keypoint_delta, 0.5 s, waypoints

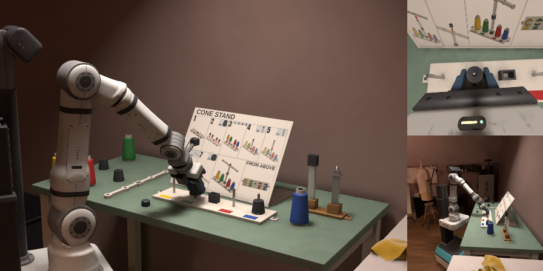R -22 610 1829, 32 79 52, 85 0 -53, 40. Base. Camera 655, 0 23 97, 100 -1 0

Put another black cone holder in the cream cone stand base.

R501515503508501492491501502 B500500500
